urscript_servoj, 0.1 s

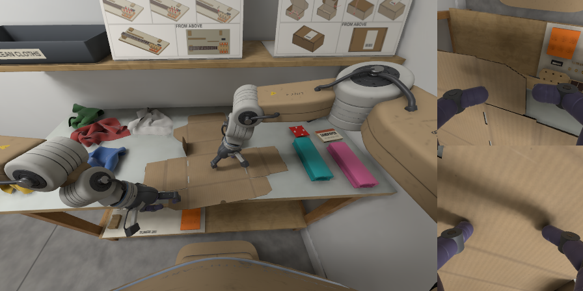R joints 97 3 -108 83 -63 -4 50, 445 -43 818, 21 13 -97, -52 85 1, 72, tips 0 -47 146, 0 41 146. L joints 93 46 -111 140 -49 -22 91, 277 148 824, 14 -42 -90, -10 89 -44, 40, tips 0 29 130, 0 -28 130. Torso joints 442. Base. Head -3 49. Camera 102 -3 1308, 66 -3 -75, -5 -100 0
servoj([1.6919, 0.0472, -1.8824, 1.4564, -1.1076, -0.0721, 0.8709]) # right
rq_move(110) # right
set_thumb([0.000, -0.047, 0.146]) # right
set_index([0.000, 0.041, 0.146]) # right
servoj([1.6307, 0.7984, -1.9334, 2.4373, -0.8639, -0.3843, 1.5921]) # left
rq_move(174) # left
set_thumb([0.000, 0.029, 0.130]) # left
set_index([0.000, -0.028, 0.130]) # left
set_torso([0.442])
set_base([0.000, 0.000, 0.0000])
set_head([-0.0508, 0.8516])

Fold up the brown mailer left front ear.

servoj([1.6707, 0.0492, -1.8951, 1.4441, -1.0910, -0.0754, 0.8560]) # right
rq_move(82) # right
set_thumb([0.000, -0.051, 0.146]) # right
set_index([0.000, 0.050, 0.147]) # right
servoj([1.5368, 0.8468, -1.9329, 2.3726, -0.7723, -0.3625, 1.4320]) # left
rq_move(172) # left
